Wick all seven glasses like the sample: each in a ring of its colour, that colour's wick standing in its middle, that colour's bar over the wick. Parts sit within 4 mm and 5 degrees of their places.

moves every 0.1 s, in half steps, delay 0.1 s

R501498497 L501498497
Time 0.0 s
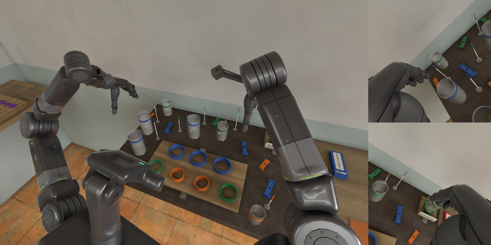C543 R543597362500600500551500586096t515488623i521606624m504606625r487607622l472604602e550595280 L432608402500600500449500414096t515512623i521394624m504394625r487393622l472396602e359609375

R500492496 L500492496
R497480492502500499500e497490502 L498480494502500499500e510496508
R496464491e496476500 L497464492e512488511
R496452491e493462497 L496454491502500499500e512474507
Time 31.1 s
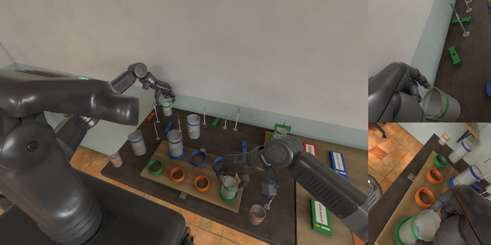C543 R527643333500600500408500538029t515516624i515575625m506545562r490542556l478542551e589600260 L465645451500600500405500470041t515491624i515416625m506456574r490460566l479461560e396608385

hold
Rt500509499i501491499 L498500497t500495500i500505500
Rt501500500i500499500 L498502497
Rt500499500i500501500 Lt500495500i500505500
Rt500499500i500501500 Lt500496500i500505500
Rt500498500i500502500 Lt500497500i500505500
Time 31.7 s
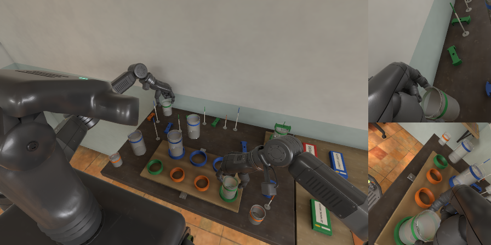C543 R527643333500600500408500538031t516514624i515576625m506545562r490542556l478542551e589600260 L464646451500600500405500470034t515487624i515421625m506456574r490460566l479461560e395608385

R499494498t500498500i500502500 Lt500497500i500505500
R499480498t500495500i500506500m500499504r500499504l500499503 Lt500496500i500501500
R498464497t500497500i500506500m500499506 Li500504499r500500499
R502448492m500500507r500498504l501498505 Lt501490499i501511498m500500497r500500497l500500498
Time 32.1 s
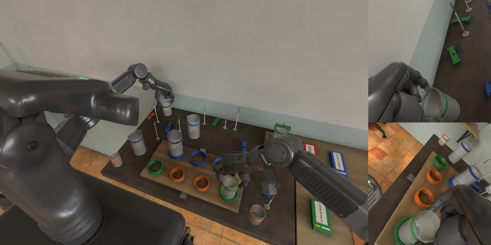C543 R527641333500600500408500538036t516511624i515579625m506544563r490541557l478541551e589600260 L465646451500600500405500470029t515484624i515424626m506456574r490460566l479461560e395608385

R512440482m500500506r500499505l500500503 Lt501484497i502518496l501500497
R530454462m500500505l500500503 Lt501483497m500500497r500500497
R545478445m500500504r500501503l500500502 L499494498t501482497i502518497m500500497r500500497l501499497
R555502431m500500502r500500502 L499476498500502500500m500500497r500500497
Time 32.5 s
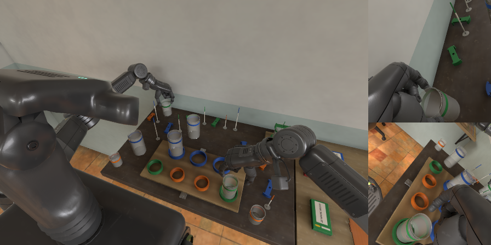C543 R529632331500600500408500538039t516510624i515583625m506544571r490540563l478540556e589597255 L464646451500600500405500470027t515483624i515425625m506456572r490460564l479461557e395608384

R557520430r500500502l500500501 L500452496500506500500m500500497r500500497l500500498
R551536439l500500501 L499422487500512500500i502518496m500500497r500500497l500500498
R540548451 L498402475500516500500
R522546471 L497396459500518500500m500500497r500499497l500499498
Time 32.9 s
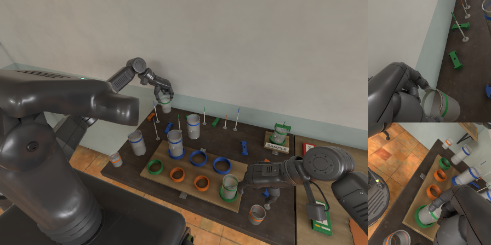C543 R542635316500600501408500539039t516509624i515583625m506544574r490540566l478540558e585595235 L464637449500600500403500474027t515483624i515426625m506456567r490460560l479460554e396604385

R509536487l501499501 L494404442500518500500
R502518496 L492418424500518500500m500500497e459476495
L489432409500518500500m500499498r499499499l500499499e451482494
R496498498 L489446398498518501500e447492489
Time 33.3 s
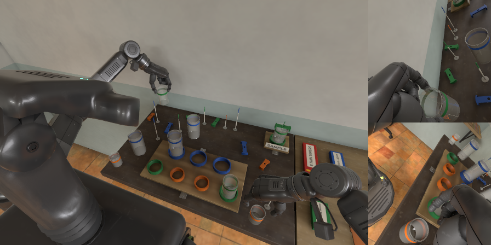C543 R545643312500600500408500538039t516510624i515583625m506544574r490540566l479539559e583594230 L464617438500600501401500487027t515483625i515426625m506456564r490459557l479459552e391598385

L492456391497518499500
L491468387497518499500r500498499
L491478387499518498500
L490486385500518500500
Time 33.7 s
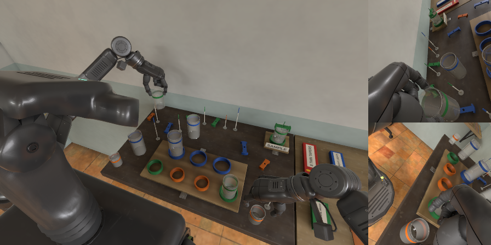C543 R545643312500600500408500538039t516510624i515583625m506544574r490540566l479539559e583594230 L462608417500600501400500500028t515483625i515426625m506455563r490458556l478458551e382597383

L490492385498520501500
L492500384497520499500e468504487
L493508386497518499500
L491520387497518499500
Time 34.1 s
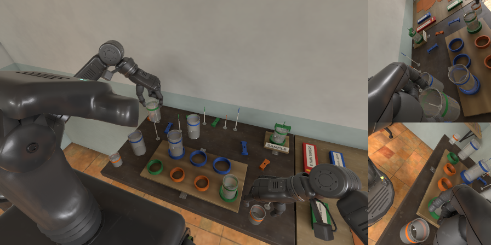C543 R545643312500600500408500538039t516510624i515583625m506544574r490540566l479539559e583594230 L460607393500600501401500514028t515483625i515426625m506455563r490457556l478458551e374598380

L492534391497518499500
L493554404497518499500
L493572419497518499500
L494584439498518501500
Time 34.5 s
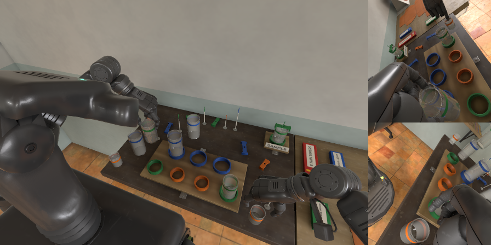C543 R545643311500600500408500538039t516510624i515583625m506544574r490540566l479539559e583594230 L459612373500600501403500525028t515483625i515426625m506455563r490457556l478458551e369602378

L496586460498516501500e479536485
L499574479499512498500
L499552491499510498500
L499526498
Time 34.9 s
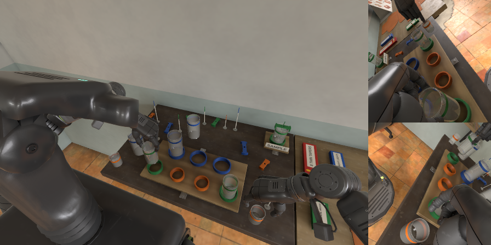C543 R545643311500600500408500538039t516510624i515583625m506544574r490540566l479539559e583594230 L458631361500600500407500537028t515483625i515426625m506455563r490457556l478458551e365610375

hold
hold
L498498501
hold
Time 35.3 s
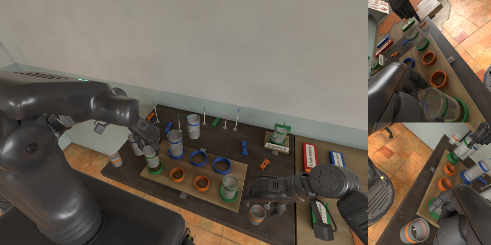C543 R545643311500600500408500538039t516510624i515583625m506544574r490540566l479539559e583594230 L458634361500600500408500539028t515483625i515426625m506455563r490457556l478458551e364612374

hold
R499498503
L499500503
hold
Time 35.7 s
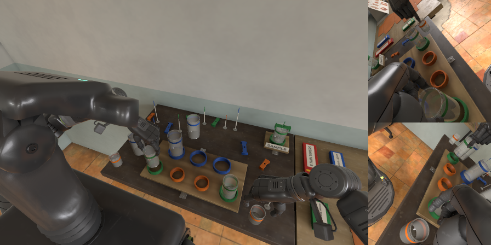C543 R545643312500600500408500538039t516510624i515583625m506544574r490540566l479539559e583594230 L458634361500600500408500539028t515483625i515426625m506455563r490457556l478458551e364612374

hold
hold
R500516500t500501500i500499500 L500512500
R500532500t500506500i500494500m500500499r500500499 L500524500
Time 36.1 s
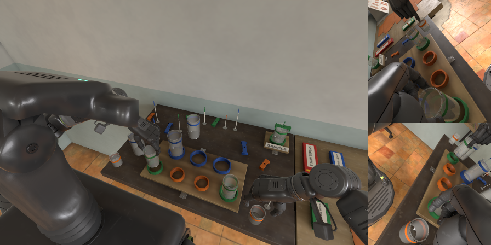C543 R545643312500600500408500538039t516510624i515583625m506544574r490540566l479539559e583594230 L458635361500600500408500539028t515483625i515426625m506455563r490457556l478458551e364612374

R500536500t500502500i500498500m500500501r500501500 L500528500
R500530500t500504500i500496500m500500501r500500499 L500522500
R498522501t499500500i500501500r500500501 L500518500
R498516501 L497516499
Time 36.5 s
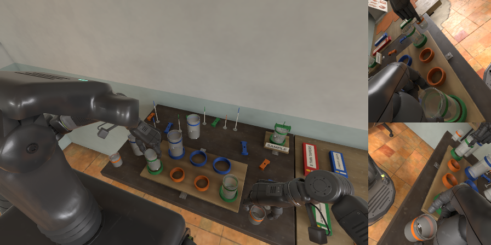C543 R545649312500600500408500539034t516513624i515580625m506544574r490540566l479539559e583595231 L459640362500600500408500539028t515483625i515426625m506455563r490457556l478458551e364614373

L498510501
L498506501
Rr500500499
hold
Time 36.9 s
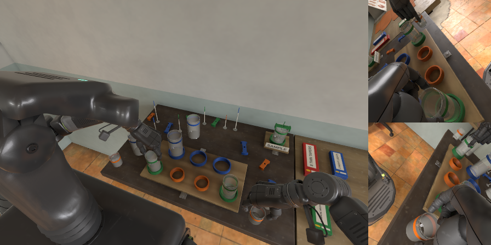C543 R545652312500600500408500538034t515513624i515581625m506544575r490540567l479539559e583595231 L459643362500600500408500539028t515483625i515426625m506455563r490457556l478458551e363615373

hold
R500500500t500505500i500495500 Lt500491499i501509499
Lt500499500i500501500
Rt500505500i500495500 Lt500501500i500499500
R499500498t500504500i500495500 Lt500502500i500499500
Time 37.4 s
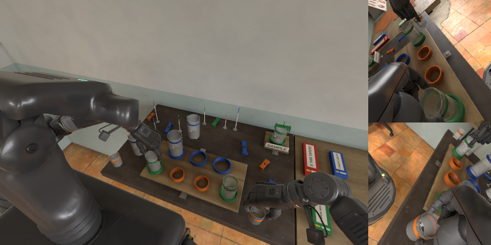C543 R545652312500600500408500538028t515517624i515576625m506544575r490540566l479539559e583595231 L459642361500600500408500539030t515484625i515425626m506455563r490457556l478458551e363615372

Rt500504500i500495500 Lt500502500i500498500
Rt500504500i500495500 L500496500t500503500i500498500
R498498501t500501500i500499500 L498482501t500506500i500493500m500501504r500502504l500501501
Rt501507499i501493499m500500498r500500499l500500499 L496464500t500504500m500501506r500501503l501502505
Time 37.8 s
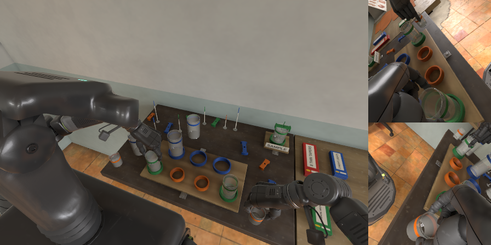C543 R545652312500600500408500538023t515520625i515572626m506544575r490540566l479539559e583595231 L459642361500600500408500539034t515487625i515422626m506455563r490457556l478458551e363615373

Rt501514497i501487497m500500497r500500497l500500497 L488448503m500500506r500502507l500501504
Rt501517496i502483496m500500497 L474444505m500500506r500500504l500501503
Rm500500497r500500497l501501497 L447458510m500500505r500500503l500500502
R498494501t501517496i502482495m500500497r500500497 L423482514r500500502
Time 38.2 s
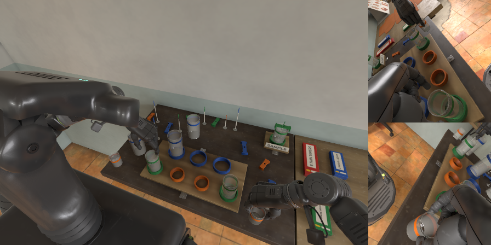C543 R546652312500600500408500538021t515522624i515571625m506544571r490540563l479539557e583595231 L455632362500600500408500539039t515491625i515416626m506456571r490459562l478460556e362611373

R497478499m500500497r500500497l501501498 L405506516m500500502r500500502l501500502
R497456499m500500497r500500497l500500498 L399520517r500500502
R498428501 L399526517l500500502
R497408502t501518496m500500497r500501497l500500498 L403526520r500501501
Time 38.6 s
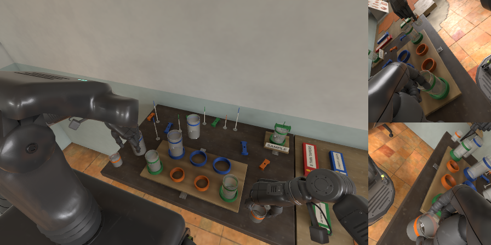C543 R545646312500600500408500538021t515521624i515571625m506544567r491540560l479540554e583594230 L436634366500600500408500539039t515491625i515416626m506456574r490459565l479461558e346607361

R488404510 L409526518r500501501l500500501
R474414522m500500497l500501498 L423526517
R449436540m500501498r499501499 L450530511
R429456555e527500597 L472530508
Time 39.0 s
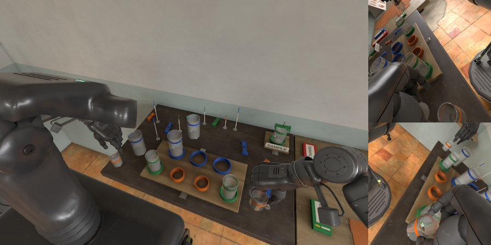C543 R541627314500600501408500539021t515521624i515571625m506544564r491541557l479541552e584594234 L418639369500600500408500539039t515491625i515416626m506456574r490460566l478461559e332598344

R416474566 L489520505
R413480568m500500499r500502499l500501500
R412490566
R414498565
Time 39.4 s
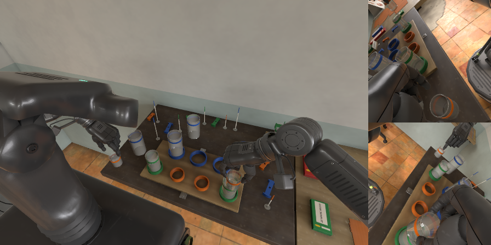C543 R524622327500600500408501538021t515521624i515571625m506545563r490543556l478542551e589594257 L416643369500600500408500539039t515491625i515416626m506456574r490460566l478461559e331596341

R418520560
R424542556
R443566541
R466576524e488528536
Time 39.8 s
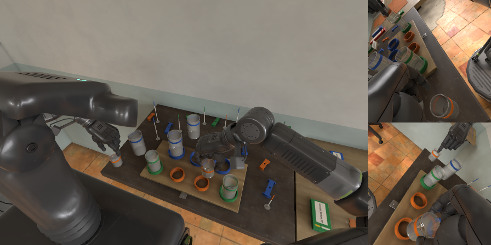C543 R507628340500600500408501538021t515521624i515571625m506545563r490543556l478542551e587595280 L416643369500600500408500539039t515491625i515416626m506456574r490460566l478461559e331596341

R485568510e495524510
R497550502
R502526499
R502508499500500500500
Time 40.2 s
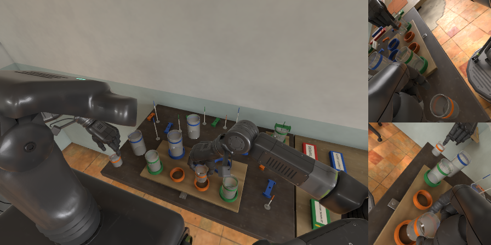C543 R504641342500600500408500538021t515521624i515571625m506545563r490543556l478542551e585601285 L416643369500600500408500539039t515491625i515416626m506456574r490460566l478461559e331596341

hold
R502498499
hold
hold
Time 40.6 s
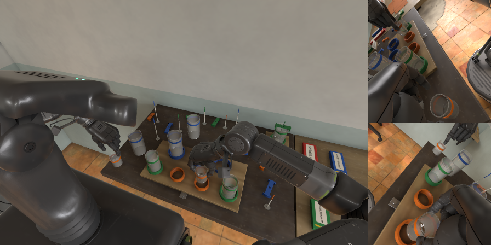C543 R504641342500600500408500538021t515521624i515571625m506545563r490543556l478542551e585601285 L416643369500600500408500539039t515491625i515416626m506456574r490460566l478461559e331596341

R503498498 L503498498
hold
R503500498 L503498498
hold
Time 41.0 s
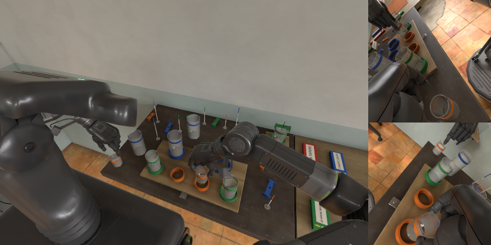C543 R504641342500600500408500538021t515521624i515571625m506545563r490543556l478542551e585601285 L416643369500600500408500539039t515491625i515416626m506456574r490460566l478461559e331596341

hold
hold
R502510499 L502514499t500501500
R502524499501500502500 L503530501t500496500i500504500
R501528497 L503536501t500499500i500501500
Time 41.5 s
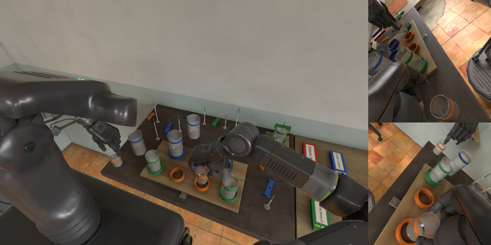C543 R505642342500600500408500538021t515521624i515571625m506545563r490543556l478542551e585602284 L416644369500600500408500539040t515491625i515416626m506456574r490460566l478461559e331596341

R502524499 L502530499t500497500i500502500
R502520499 L502522499t501490499i501509499m500500498r500500498l501500499
R502516499 L502516499t500499500i500502500m499500500r500500501l501500500
R502510499t500518496 L500508500t500501500i500498500m500500501r500500501
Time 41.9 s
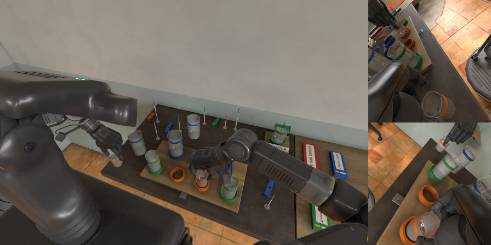C543 R504647342499600500408499538021t515521624i515571625m506545563r490543556l478542551e585604283 L417650369500600500408500539035t515488625i515419626m506456574r490460566l478461559e331597341

R500504500 Lr500500501
hold
R502500499
hold
